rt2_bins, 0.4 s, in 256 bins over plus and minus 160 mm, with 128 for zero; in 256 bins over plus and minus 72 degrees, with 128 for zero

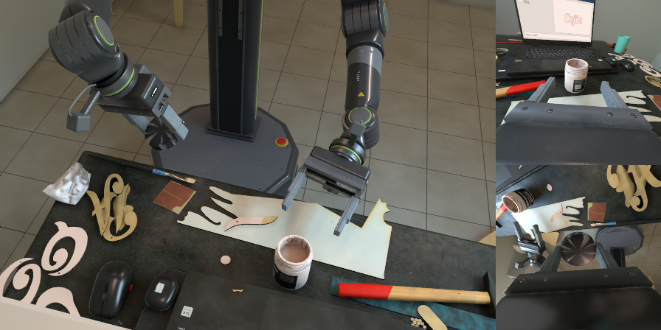R 628 68 201, -24 37 -90, -23 -92 -31, 66. L 643 338 78, 94 -28 -21, -28 -96 3, 90. Camera 1180 330 783, -65 -14 -74, -24 97 3

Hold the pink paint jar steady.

0 129 127 129 127 127 129 126 129 131 126 130 127 129 47
